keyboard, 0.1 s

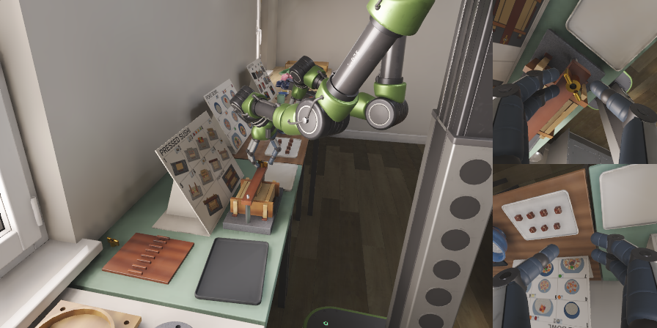R 194 418 1433, -17 96 24, -38 17 -91, 39, tips 0 -29 145, 12 28 146, -12 28 146. L 62 508 1147, 0 100 0, 95 0 32, 38, tips 0 28 145, 12 -27 147, -12 -26 146. Base. Camera 1428, 0 41 91, 100 0 0

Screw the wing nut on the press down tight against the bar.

L> a4 r12 s8 i1 e1 j3 x1
